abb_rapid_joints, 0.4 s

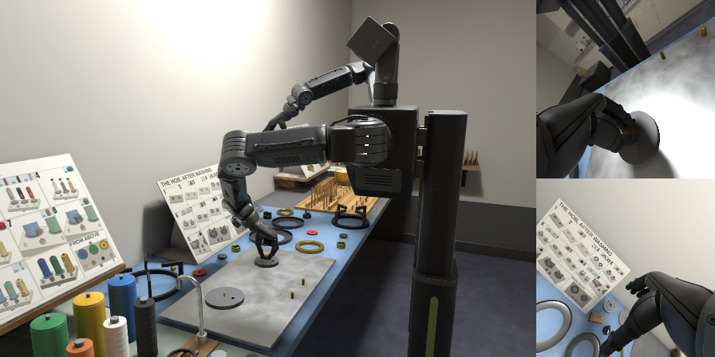R joints -9 130 9 121 96 -40 49, 480 -306 367, 0 0 -100, 100 0 0, 81, tips 13 -10 103, 18 89 104, 3 89 105, -11 90 102, -24 88 86. L joints 87 11 -130 80 -42 59 62, 391 28 38, 0 0 -100, 94 35 0, 8, tips 13 -28 105, 20 -48 105, 5 -48 105, -8 -36 48, -18 -35 43. Torso joints 779. Base. Camera -52 1158 555, 35 -91 -21, -93 -36 0
T_ROB_R: MoveAbsJ [-8.7,130.5,8.9,121.3,95.7,-39.7,48.9], vmax, fine, tool0;
T_ROB_R: g_MoveTo 80.6;
T_ROB_R: Set_thumb [12.5,-10.3,103.3];
T_ROB_R: Set_index [17.8,89.0,104.3];
T_ROB_R: Set_middle [3.3,89.5,105.3];
T_ROB_R: Set_ring [-10.6,89.9,102.2];
T_ROB_R: Set_little [-23.7,87.8,85.8];
T_ROB_L: MoveAbsJ [86.7,11.3,-129.8,80.1,-41.7,59.2,62.4], vmax, fine, tool0;
T_ROB_L: g_MoveTo 7.8;
T_ROB_L: Set_thumb [12.9,-27.7,104.9];
T_ROB_L: Set_index [20.5,-48.0,105.2];
T_ROB_L: Set_middle [4.7,-48.3,105.1];
T_ROB_L: Set_ring [-8.1,-35.7,47.5];
T_ROB_L: Set_little [-18.1,-35.0,42.9];
Set_torso [779.1];
Set_base [0.0,0.0,0.0];

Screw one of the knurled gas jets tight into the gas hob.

T_ROB_R: MoveAbsJ [-8.7,130.6,9.0,121.3,95.6,-39.7,49.0], vmax, fine, tool0;
T_ROB_L: MoveAbsJ [86.7,19.2,-128.9,88.5,-42.5,43.7,80.7], vmax, fine, tool0;
T_ROB_L: g_MoveTo 14.0;
T_ROB_L: Set_thumb [13.0,-24.7,104.2];
T_ROB_L: Set_index [20.5,-52.0,105.3];
T_ROB_L: Set_middle [4.7,-51.7,105.4];
T_ROB_L: Set_ring [-8.2,-35.4,47.7];
T_ROB_L: Set_little [-17.9,-35.0,42.9];
